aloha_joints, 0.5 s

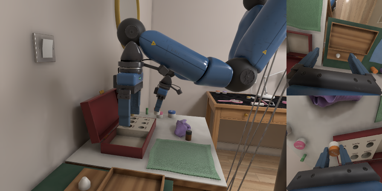R joints -6 5 92 -2 -83 6, 523 -176 107, 25 0 -97, 0 100 0, 34. L joints 17 22 94 0 -115 -17, 531 353 233, 0 0 -100, 0 100 0, 94. Torso joints 794. Base. Camera 388 845 404, 21 -96 -21, -98 -22 3
[0.295, 0.377, 1.634, -0.001, -2.010, -0.295, 1.00, -0.101, 0.091, 1.605, -0.027, -1.444, 0.096, 0.36, 0.794, 0.000, 0.000, 0.000]

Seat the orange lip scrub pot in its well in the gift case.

[0.295, 0.377, 1.633, 0.000, -2.010, -0.295, 1.00, -0.140, 0.433, 1.118, -0.036, -1.297, 0.140, 0.32, 0.794, 0.000, 0.000, 0.000]
